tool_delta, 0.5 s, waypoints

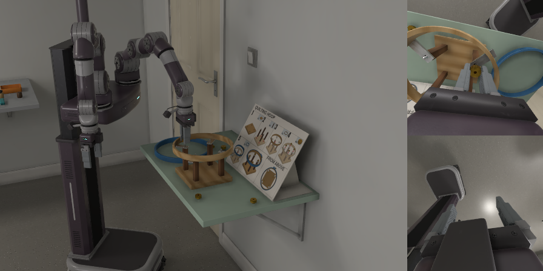R -449 821 1811, 1 100 0, -21 0 -98, 94. L -85 806 1982, 0 100 0, -40 0 91, 25. Base. Camera 972, 0 37 93, 100 1 0

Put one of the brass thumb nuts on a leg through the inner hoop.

R500500500500500500500 L501501513500500500475 B500500500
